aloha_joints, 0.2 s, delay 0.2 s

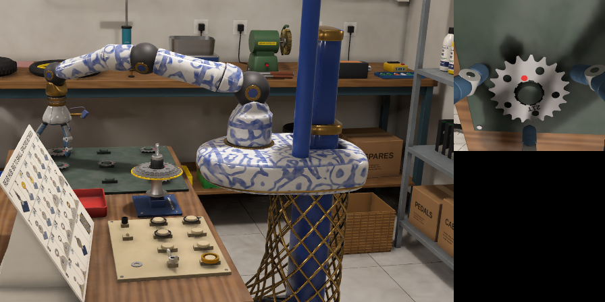R joints 10 71 -34 45 34 71 -98, 648 -244 22, 0 0 -100, 45 89 0, 96, tips 0 -56 147, 48 28 147, -49 28 147. Torso joints 518. Base. Camera 602 2030 689, -22 -93 -28, -98 21 4
[0.180, 1.235, -0.591, 0.793, 0.588, 1.236, -1.713, 0.67, 0.000, -0.056, 0.147, 0.048, 0.028, 0.147, -0.049, 0.028, 0.147, 0.518, 0.000, 0.000, 0.000]

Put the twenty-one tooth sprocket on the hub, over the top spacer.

[0.182, 1.246, -0.586, 0.791, 0.589, 1.225, -1.712, 0.67, 0.000, -0.055, 0.147, 0.048, 0.028, 0.147, -0.048, 0.028, 0.147, 0.518, 0.000, 0.000, 0.000]
